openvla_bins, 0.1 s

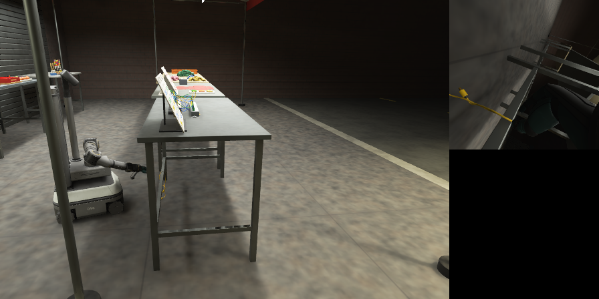R -612 195 2422, 86 43 28, -14 -34 93, 9, tips 13 24 105, 13 54 106, 5 37 63. Base. Camera 1203, 2 -95 -31

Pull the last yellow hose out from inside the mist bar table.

132 136 132 127 126 127 28 128 128 128 128 128 128 128 128 128 128 128 128
